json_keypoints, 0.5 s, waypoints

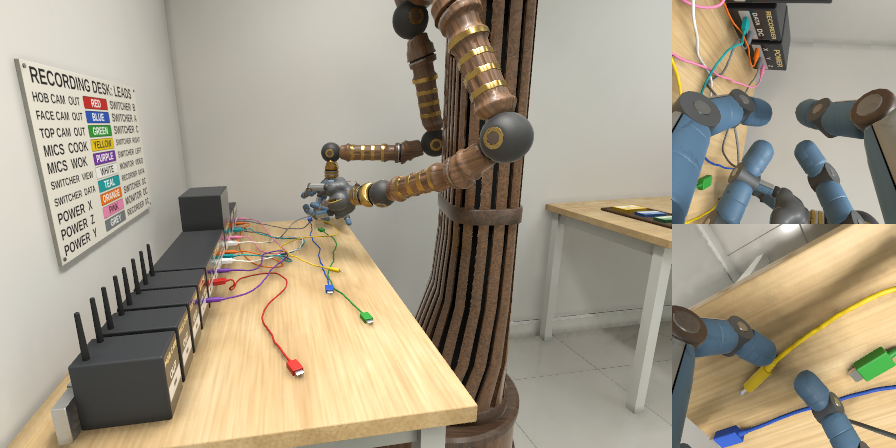R 388 -318 30, 1 0 -100, 86 50 1, 27, tips 0 -22 163, 146 0 157, 1 24 165, -145 0 158. L 437 -2 177, 85 -50 -15, 46 56 69, 34, tips 0 27 179, 27 0 179, 0 -27 179, -27 0 179. Base. Camera 256 1334 436, 7 -97 -25, -100 -6 -3
{"right": {"points": [386.7, -318.0, 150.4, 367.4, -330.0, 30.3, 407.8, -306.5, 30.6], "thumb": [0.0, -22.0, 162.9], "index": [146.4, -0.2, 157.2], "middle": [1.2, 24.4, 164.7], "ring": [-145.4, -0.2, 158.2]}, "left": {"points": [335.1, 58.8, 195.2, 449.5, 13.6, 195.5, 424.7, -16.7, 157.8], "thumb": [0.0, 27.0, 178.8], "index": [27.1, -0.1, 179.0], "middle": [0.1, -26.9, 179.1], "ring": [-27.1, 0.0, 178.7]}, "base": [0.0, 0.0, 0.000]}

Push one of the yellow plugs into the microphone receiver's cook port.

{"right": {"points": [418.7, -371.5, 170.2, 399.9, -381.2, 50.0, 439.3, -361.3, 50.3], "thumb": [0.0, -22.5, 163.0], "index": [146.7, -0.2, 157.4], "middle": [0.1, 22.3, 162.9], "ring": [-146.4, -0.2, 157.5]}, "left": {"points": [335.5, 58.5, 194.9, 449.9, 13.3, 195.1, 425.2, -17.0, 157.5], "thumb": [0.0, 26.5, 178.7], "index": [26.7, -0.2, 178.9], "middle": [0.1, -26.5, 179.0], "ring": [-27.2, 0.0, 178.7]}}
